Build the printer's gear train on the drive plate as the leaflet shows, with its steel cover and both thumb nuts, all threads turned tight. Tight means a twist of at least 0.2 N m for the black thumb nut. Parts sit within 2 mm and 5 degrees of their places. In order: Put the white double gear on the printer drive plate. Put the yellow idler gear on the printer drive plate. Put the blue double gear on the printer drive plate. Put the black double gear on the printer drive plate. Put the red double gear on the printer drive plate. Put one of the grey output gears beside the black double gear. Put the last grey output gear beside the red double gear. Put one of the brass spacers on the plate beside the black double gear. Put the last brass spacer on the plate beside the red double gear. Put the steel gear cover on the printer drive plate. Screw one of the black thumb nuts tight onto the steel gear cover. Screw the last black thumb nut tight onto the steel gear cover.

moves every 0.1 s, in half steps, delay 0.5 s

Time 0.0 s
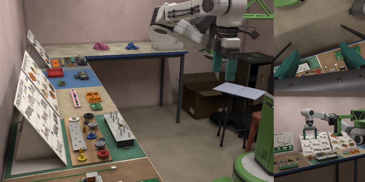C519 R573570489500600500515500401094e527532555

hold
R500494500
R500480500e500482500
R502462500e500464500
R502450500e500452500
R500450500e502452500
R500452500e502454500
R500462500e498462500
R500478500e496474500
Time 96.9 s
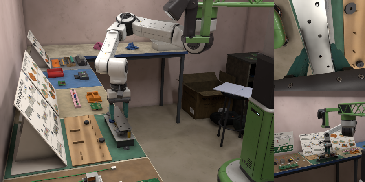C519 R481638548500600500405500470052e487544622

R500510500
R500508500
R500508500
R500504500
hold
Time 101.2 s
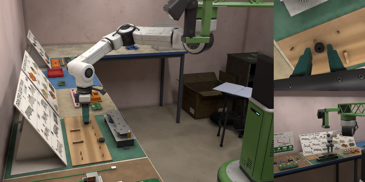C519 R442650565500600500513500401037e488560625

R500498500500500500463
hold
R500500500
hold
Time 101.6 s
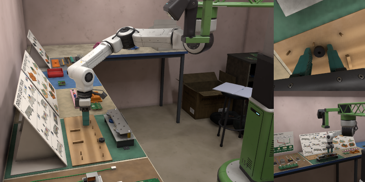C519 R442654565500600500513500401037e488562625

hold
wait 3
R502480500
R502458500500498500500
R502440502500492500500
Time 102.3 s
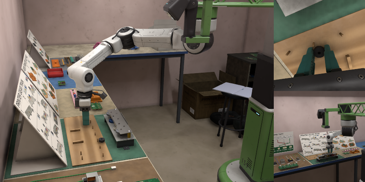C519 R442654565500600500513500401025e488562625

R508434503500484500500
R523430507500476500500
R544436516500468498500
R572458523500464498500
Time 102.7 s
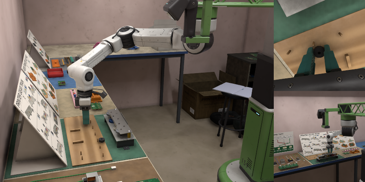C519 R442650565500600500513500401025e488559626

R595482532500460500500
R607496535500458500500
R605502535500460498500
R585510529500468498500
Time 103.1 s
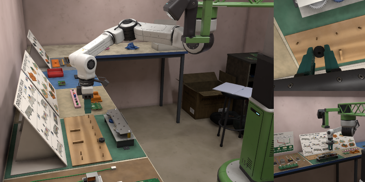C519 R447636567500600500529500404025e492550631

R562516520500478498500
R533516510
R512514503500496500500
R502514500
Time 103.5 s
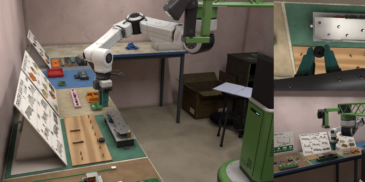C519 R465634573499600500553500415025e499545640

R500512500
R500506500
R500502500
hold
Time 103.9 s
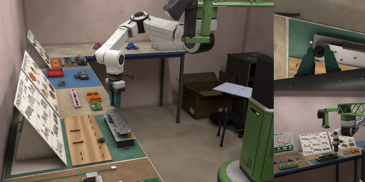C519 R476637576500600500564500423025e505545646

hold
R500502500500548500500
R500502502500594500500
R500502502500614500500
R500502502500616500500
R500502502500616500500
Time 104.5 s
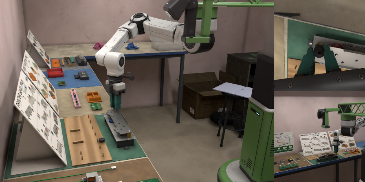C519 R476639576500600500564500423025e505546646

R500502502500616500500
R500502500500616500500
R500502500500618500500e502516502
R500502500500618500500
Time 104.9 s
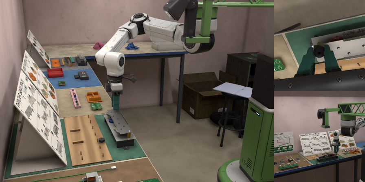C519 R476639577500600500507500400025e505547647

R500502500500616500500
R500502500500616500500
R500502500500616500500
R500502500500616500500
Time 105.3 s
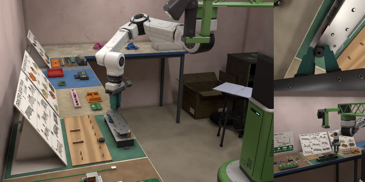C519 R476639577500600500430500428025e506548647

R500502498500618500500
R500502498500618500500
R500502498500616500500
R500502498500616500500e502516502
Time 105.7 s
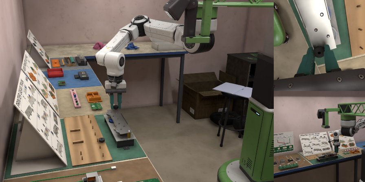C519 R476639577500600500400500493025e506550648

R500502498500616500500
R498502498500616500500
R498502500500616500500
R498502500500618500500
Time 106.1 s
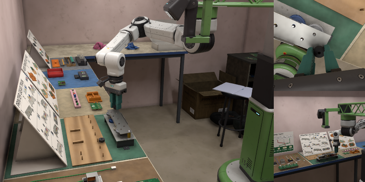C519 R476639577500600500436500577025e506551648

R498502500502618500500
R498502500502616500500e502520502
R498502500500616500500
R498502500500618500500
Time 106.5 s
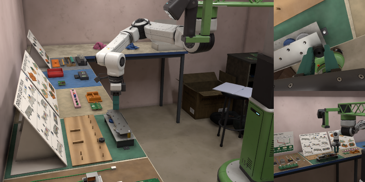C519 R476639577500600500514500599025e507554649

R498502500500610500510
R498502500500576500508
R500502500500538500500
R500502500500514500500
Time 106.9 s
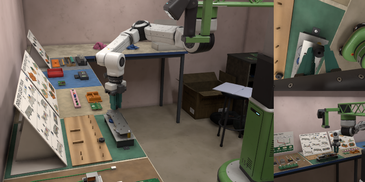C519 R476639576500600500583500556025e508558649

R500500500
hold
hold
hold
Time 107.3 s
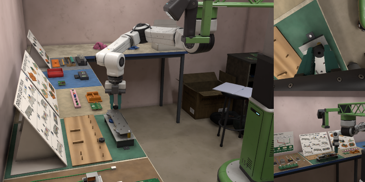C519 R476639576500600500600500495025e508560650

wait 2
R500500500500454500500
R500500500500408500500
R500498500500386500500
R500498500500386500500
R502500502500386500500
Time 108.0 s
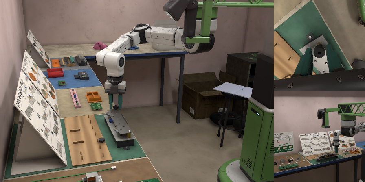C519 R476639576500600500600500491033e508560650

R500500502500384500500
R500500500500384500500
R500500500500386500500
R502498500498386500500
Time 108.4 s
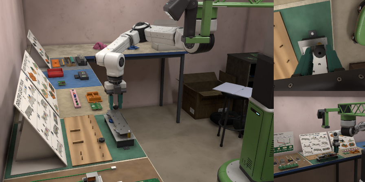C519 R476639576500600500585500552033e507557649

R500498500498384500500
R500500500500384500500
R500500500500386500500
R500498500500386500500
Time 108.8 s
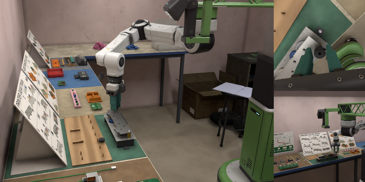C519 R476639577500600500528500596033e507554648

R500498500500386500500
R500500500500384500500
R502500500500384500500
R502498500500386500500
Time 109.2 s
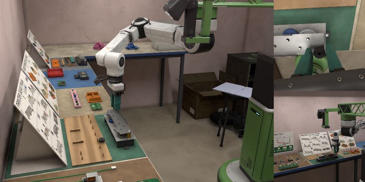C519 R476639577500600500448500585033e506552648

R500498500500386498500e498498498
R500500500500386498500
R500500500500384500500
R500498500500384500500
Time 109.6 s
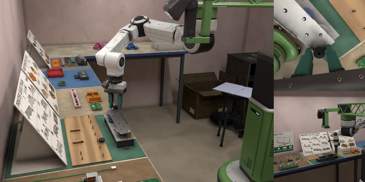C519 R476639577500600500400500508033e505549647

R500500500500386500500
R500500500500386500500
R500500500500384500500
R500498500500384498500
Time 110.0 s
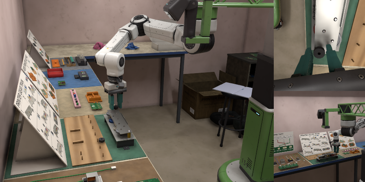C519 R476639577500600500427500432033e505548647

R500498500500392498467
R500498500500426500500
R500500500500464500500
R502500500500488500500
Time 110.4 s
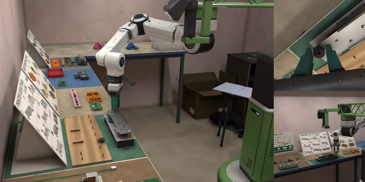C519 R476639577500600500492500400033e505547646

hold
hold
hold
hold
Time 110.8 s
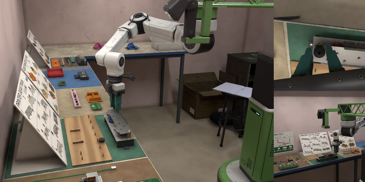C519 R476639577500600500560500420033e505546646

hold
R500500500500546500500
R500500500500594500500
R500500500500614500500
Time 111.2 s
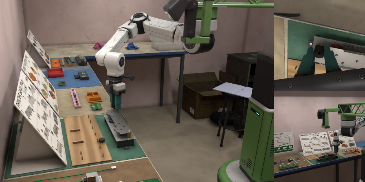C519 R476639577500600500564500423025e505546646

R500500500500614500500e503508506
R500500500500614500500
R500500500500614500500
R500500500500616502500
R500500500502616500500
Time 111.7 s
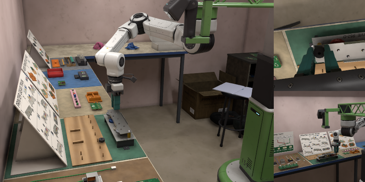C519 R476639577500600500516500401025e505546646

R500500500500616500500
R500500500500614500500e503512504
R500498500500614500500
R500500500500616500500
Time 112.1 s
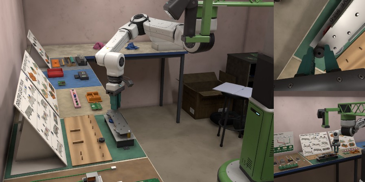C519 R476639577500600500446500416025e505547647

R500500500500616500500
R500500500502614500500
R500500500502614500500e500512500
R500498500500616502500
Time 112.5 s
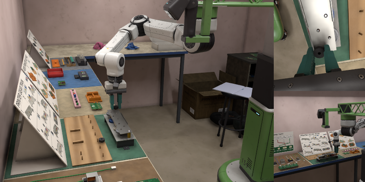C519 R476639577500600500400500494025e506549647

R500498500500616502500
R500500500500614500500
R500500500500614500500
R500500500502616500500
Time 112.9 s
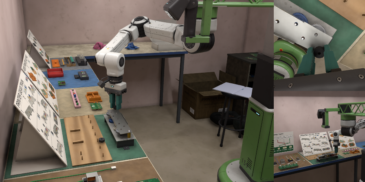C519 R476639577501600500429500570025e506551648

R500500500502616500500e501516504
R500498500500616500500
R500498500500616500500
R500498500500614500500
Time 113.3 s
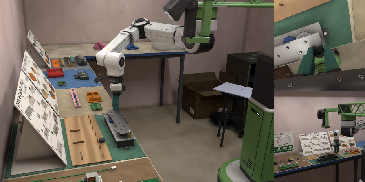C519 R476639577500600500504500600025e507553649

R500500500500614500500
R500500500500608500510
R500498500500574500508
R500498500500536500500
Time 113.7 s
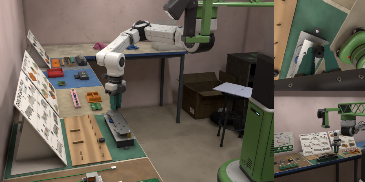C519 R476639577500600500570500571025e507556649

R500498500500514500500
hold
R500500500
hold
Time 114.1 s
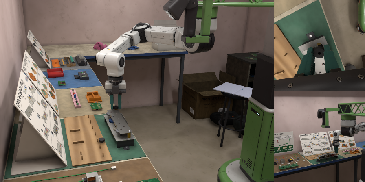C519 R476639577500600500600500497025e508559650

hold
hold
hold
R500498500500452500500
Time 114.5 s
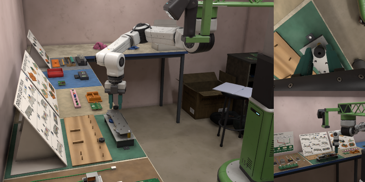C519 R476639577500600500600500491033e508560650

R500498500500406500500
R500500500500388500500
R502500500500386500500
R502500500500384500500
R500498500500384500500
R500500500500386500500
R500500500500386500500
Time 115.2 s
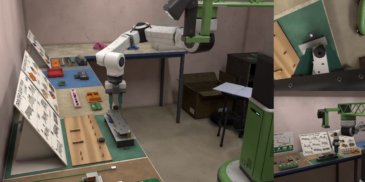C519 R476639577500600500594500533033e508557649

R500500500500384500500e498494498
R500498500500384500500
R500498500500386500500
R500498500500386500500
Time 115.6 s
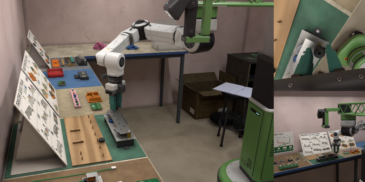C519 R476639577500600500538500592033e507554649

R500500500500386498500
R502500500500384498500
R502500500498384500500
R500500500498386500500
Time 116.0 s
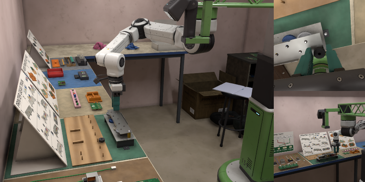C519 R476639577500600500457500590033e506552648

R500498500500386500500
R500498500500386500500
R500498500500384500500
R500500500500384500500
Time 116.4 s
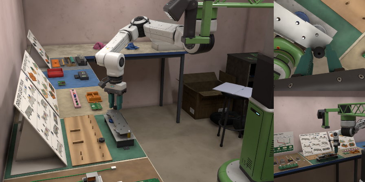C519 R476639577500600501408500538033e506550647

R500500500500386500500
R500500500500386500500
R500500500500384500500
R500500500500384500500
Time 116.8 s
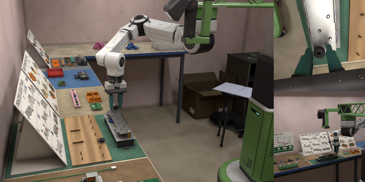C519 R476639577500600500414500448033e505548647

R500498500500386500500
R500498500500392500467
R502500500500426500500
R502500500500464500500
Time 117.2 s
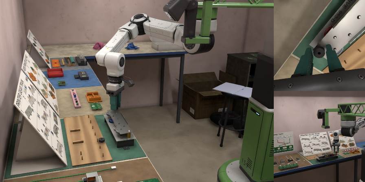C519 R476639577500600500481500402033e505547646

R500500500500488500500
hold
hold
hold
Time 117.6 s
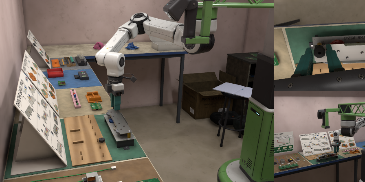C519 R476639577500600500557500418033e505546646

hold
R500498500500546500500
R500498500500594500500
R500498500500614500500
R500498500500614500500e500510500
R500498500500614500500
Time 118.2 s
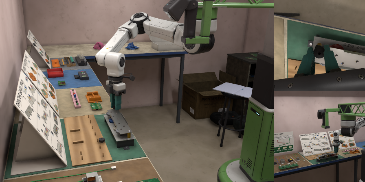C519 R476639577500600500564500423025e505546646

R500498500500614500500
R500498500500616500500
R500498500500616500500
R500498500500616500500
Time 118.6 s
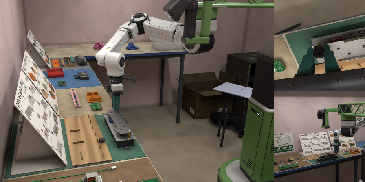C519 R476639577500600500506500400025e505547646

R500498500500614500500e502512502
R500498500500614500500
R500498500500616500500
R500498500500616500500
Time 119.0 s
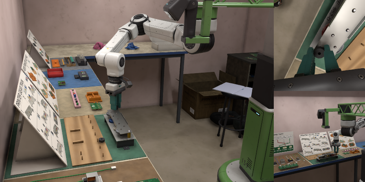C519 R476639577500600500430500429025e505548647

R500498500500614500500
R500498500500614500500
R500498500500616500500
R500498500500616500500e504516502
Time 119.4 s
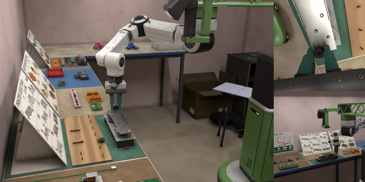C519 R476639577500600500400500494025e506550647

R500498500500614500500
R500498500500614500500
R500498500500616500500
R500498500500616500500
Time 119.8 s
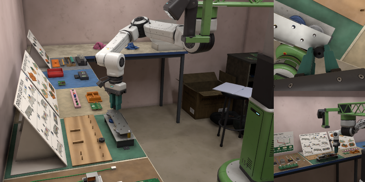C519 R476639577500600500436500577025e506552648

R500498500500614500500e501518504
R500498500500614500500
R500498500500616500500
R500498500500616500500
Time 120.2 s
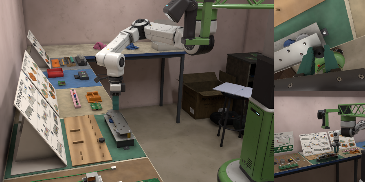C519 R476639577500600500515500599025e507554649

R500498500500608500510
R500498500500574500508
R500498500500536500500
R500498500500512500500
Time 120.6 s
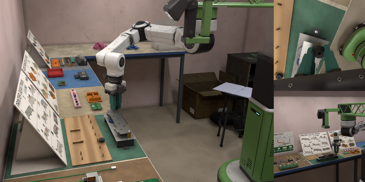C519 R476639577500600500583500555025e508558650

R500498500500504500500
hold
hold
hold
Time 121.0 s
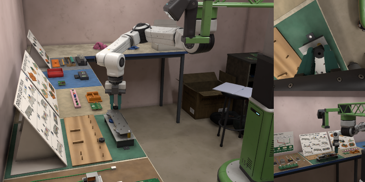C519 R476639577500600500600500497025e508559650

hold
R500500500500452500500
R500500500500406500500
R500500500500388500500
